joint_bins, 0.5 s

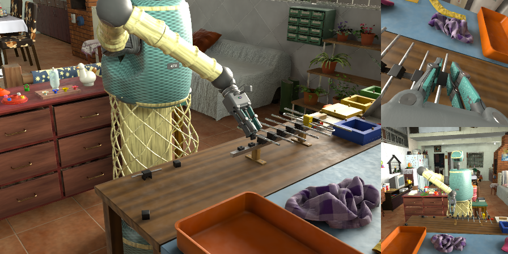R joints 114 21 52 121 40 62 114, 744 35 143, 75 10 -66, 13 -99 0, 21. Torso joints 635. Base. Camera 1850 -865 706, -80 47 -37, 50 87 0

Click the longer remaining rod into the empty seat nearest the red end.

125 125 128 126 126 129 130 21 128 128 128 128
